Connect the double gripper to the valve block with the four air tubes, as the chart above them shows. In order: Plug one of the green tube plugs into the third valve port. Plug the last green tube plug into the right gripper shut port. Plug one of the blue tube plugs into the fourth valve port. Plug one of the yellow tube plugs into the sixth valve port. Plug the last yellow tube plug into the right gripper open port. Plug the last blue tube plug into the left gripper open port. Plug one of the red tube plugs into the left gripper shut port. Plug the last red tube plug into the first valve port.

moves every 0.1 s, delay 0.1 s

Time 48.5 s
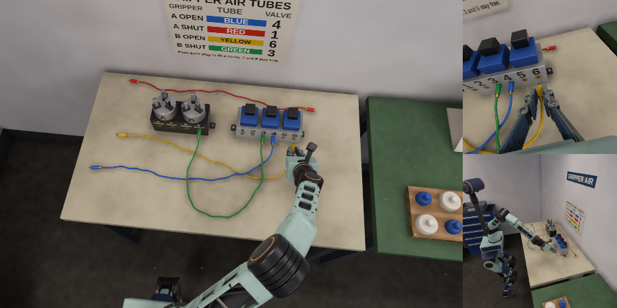C567 R553781373503572569600500496014e519672268

R501499511500501500500
R501499509
R501500509
R501500510
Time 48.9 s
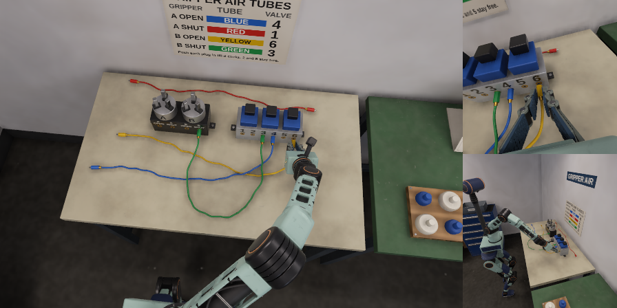C567 R554781378503572569600500495013e517674272

R500500510
R500499511
R500499511
hold
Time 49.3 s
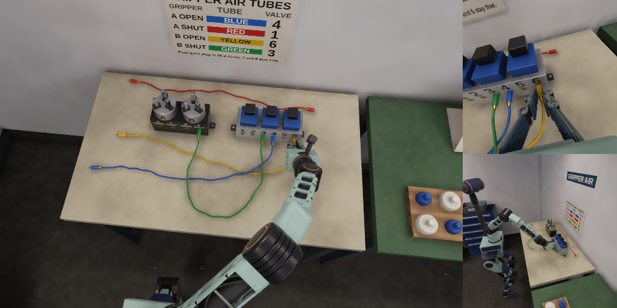C567 R554781379503573569600500495013e516674274

R499499510
hold
hold
R500500502501500500500
